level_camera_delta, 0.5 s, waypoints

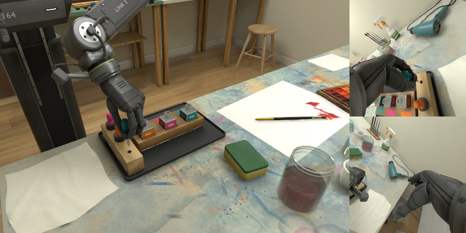R -252 94 351, 0 100 0, 63 0 -77, 81, tips 13 -10 103, 18 89 104, 3 90 105, -11 90 102, -24 88 86. L -105 334 425, -1 100 0, -84 0 54, 19, tips 12 -22 104, 20 -55 106, 5 -54 105, -8 -34 50, -17 -34 45. Base. Camera 442, 0 57 82, 100 1 0

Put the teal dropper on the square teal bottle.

R500500500 L578473583501421499485t502479493i498513496m500509496r499499497l500500498
